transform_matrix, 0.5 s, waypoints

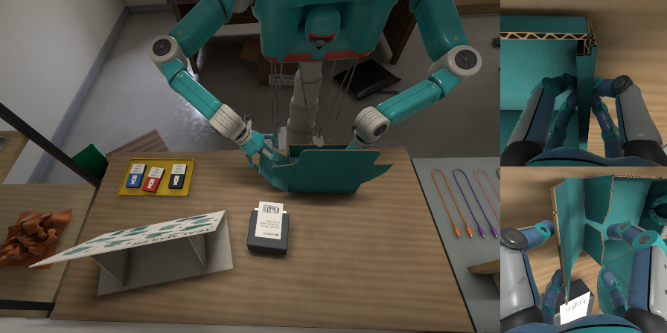R 477 -204 122, 2 53 -85, 73 57 38, 76, tips 0 -48 122, 42 0 123, 0 41 123, -42 0 123. L 485 94 38, 11 -1 -99, -67 73 -8, 10, tips 0 12 122, 11 0 122, 0 -12 123, -12 0 122. Base. Camera 935 -213 810, -52 -6 -85, 0 100 -7
right matrix: -0.686 0.727 0.016 0.477 0.621 0.574 0.533 -0.204 0.379 0.376 -0.846 0.122; gripper: 0.076; thumb: 0.000 -0.048 0.122; index: 0.042 0.000 0.123; middle: 0.000 0.041 0.123; ring: -0.042 0.000 0.123
left matrix: -0.730 -0.674 0.109 0.485 -0.679 0.734 -0.007 0.094 -0.075 -0.080 -0.994 0.038; gripper: 0.010; thumb: 0.000 0.012 0.122; index: 0.011 0.000 0.122; middle: 0.000 -0.012 0.123; ring: -0.012 0.000 0.122
base: 0.000 0.000 0.000

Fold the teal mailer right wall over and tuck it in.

right matrix: -0.685 0.728 0.016 0.484 0.622 0.574 0.532 -0.168 0.378 0.374 -0.847 0.142; gripper: 0.070; thumb: 0.000 -0.042 0.123; ring: -0.045 0.000 0.124
left matrix: -0.733 -0.672 0.105 0.484 -0.676 0.737 -0.005 0.094 -0.074 -0.074 -0.994 0.033; gripper: 0.000; thumb: -0.002 -0.009 0.108; index: -0.019 -0.001 0.099; middle: -0.004 0.023 0.091; ring: 0.024 -0.001 0.089
